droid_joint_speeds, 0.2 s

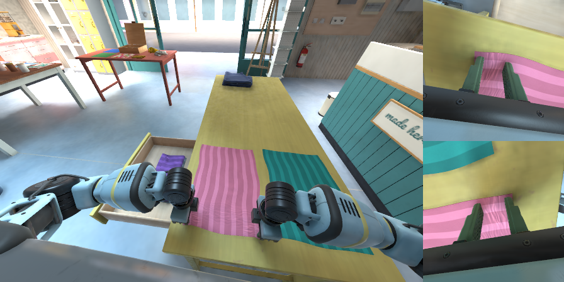R joints 74 38 -80 123 59 -94 -9, 347 -130 819, 0 0 -100, -100 -2 0, 35. L joints 73 37 -78 122 58 -95 -8, 351 127 820, 0 0 -100, 100 2 0, 31. Torso joints 449. Base. Head 9 43. Camera 171 12 1368, 72 11 -68, 15 -99 0

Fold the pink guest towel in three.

[0.02, -0.01, 0.02, -0.03, 0.03, -0.01, -0.02, 0.67, 0.01, -0.02, 0.01, -0.04, 0.01, 0.00, -0.03, 0.67, 0.000, 0.000, 0.000, 0.00, 0.00, 0.00]
